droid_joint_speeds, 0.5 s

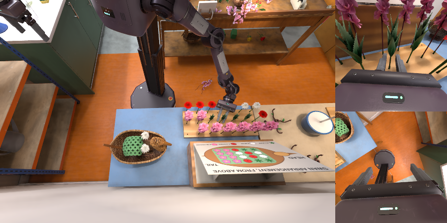R joints -17 146 48 112 -79 54 151, 400 -191 537, 0 -1 -100, 0 -100 1, 110. L joints -32 47 -8 38 35 57 73, 248 663 47, 95 1 -32, 0 -100 -2, 24. Torso joints 920. Base. Camera 659 493 960, -34 -16 -92, -39 92 -2

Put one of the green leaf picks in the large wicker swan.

[0.00, 0.00, 0.00, 0.00, 0.00, 0.00, 0.00, 0.00, -0.01, 0.00, 0.00, 0.01, 0.01, 0.00, 0.00, 1.00, 0.000, 0.000, 0.000, 0.000]
